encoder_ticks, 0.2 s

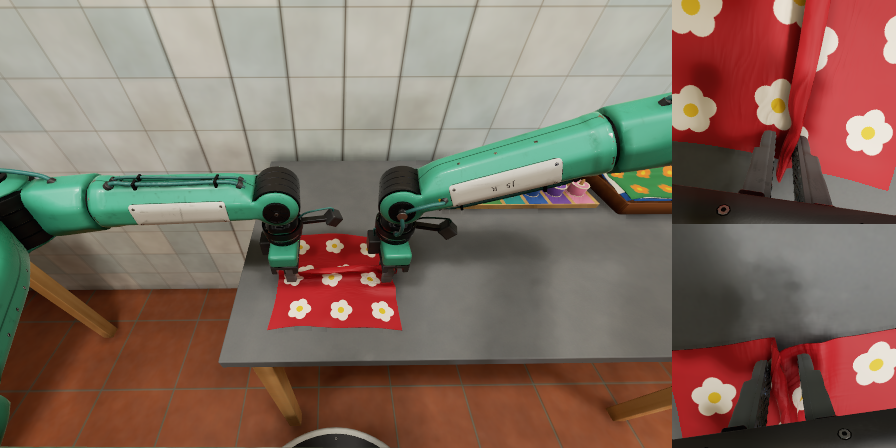R joints 109 29 -121 117 -85 64 -9, 479 -104 21, 0 -1 -100, -100 -3 0, 24. L joints 84 34 -92 118 83 -88 -4, 474 94 22, 0 1 -100, -100 -4 0, 16. Torso joints 524. Base. Head 0 46. Camera 135 0 517, 70 0 -72, 0 -100 0
3285,2381,677,3384,1084,2782,1943,24,3009,2437,999,3387,2993,1050,2004,16,524,0,0,2048,2050,2568

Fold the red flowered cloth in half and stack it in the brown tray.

3285,2381,677,3385,1084,2782,1943,54,3008,2437,998,3388,2992,1051,2005,45,524,0,0,2048,2050,2568
